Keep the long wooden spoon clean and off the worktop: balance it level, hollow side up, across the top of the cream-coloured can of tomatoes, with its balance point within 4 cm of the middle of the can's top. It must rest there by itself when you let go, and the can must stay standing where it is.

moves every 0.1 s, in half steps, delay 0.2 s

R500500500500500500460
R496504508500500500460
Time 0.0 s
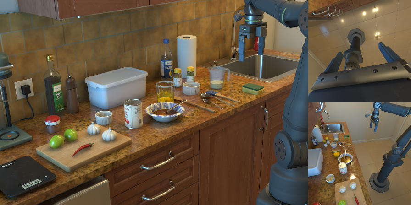C520 R590600629500600500574500568110

R490510518500500500460
R479520536500500500460
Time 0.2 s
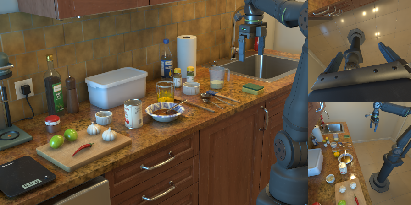C520 R590600630500600500574500568098

R471530551500500500463
R462540569
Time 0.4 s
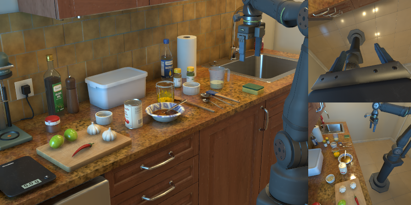C520 R588602632500600500574500568070

R456544579
R452546585
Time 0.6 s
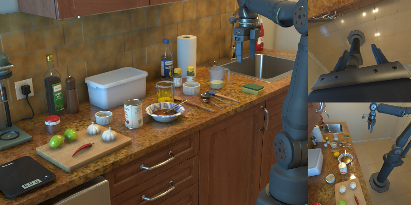C520 R583607641500600500574500568056

R452548585
R452550589
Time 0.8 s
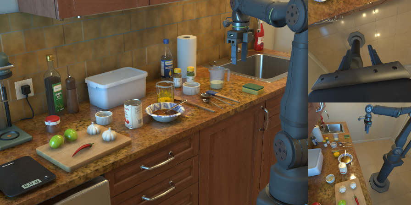C520 R580610648500600500574500568050

R452548587
R452548587
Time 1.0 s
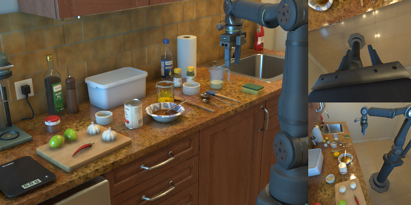C520 R575616657500600500574500568050

R452550585
R454554585
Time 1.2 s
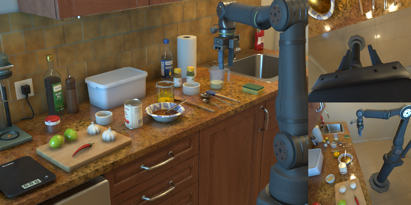C520 R568622668500600500574500568050

R454558583
R456562579
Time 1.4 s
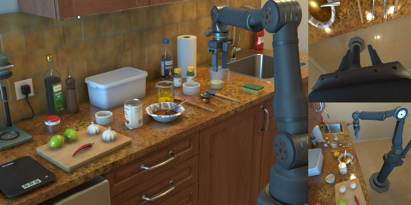C520 R565626675500600500574500568050

R458568573
R464576567
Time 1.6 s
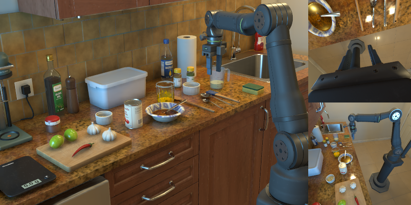C520 R560633683500600500574500568050

R467584559
R473586547
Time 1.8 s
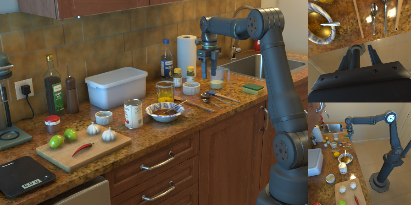C520 R556641690500600500574500568050

R477588539
R485572526
